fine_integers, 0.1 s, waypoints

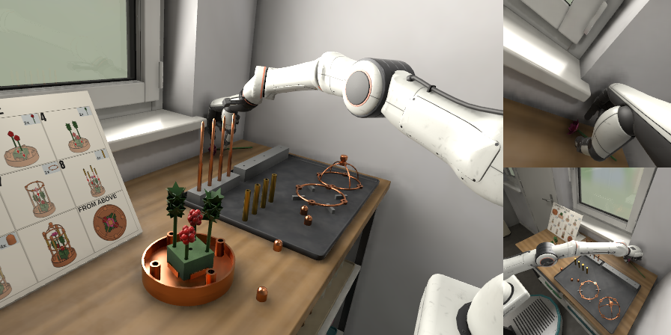R 873 -466 54, 19 -13 -97, 92 -32 22, 26, tips 21 33 176, 22 100 178, 9 62 105, -14 57 94, -30 55 85. Base. Camera 228 486 412, 44 -82 -36, -86 -50 11
87332,-46551,5428,23854,16886,1211,2627,2121,3331,17636,2152,10013,17818,872,6163,10542,-1382,5703,9409,-3003,5528,8460,0,0,0

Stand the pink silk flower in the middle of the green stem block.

87434,-46724,4028,23871,16879,1237,1632,2132,3878,17635,2177,9073,17828,830,6217,10543,-1462,5674,9411,-2981,5525,8411,6,-17,0
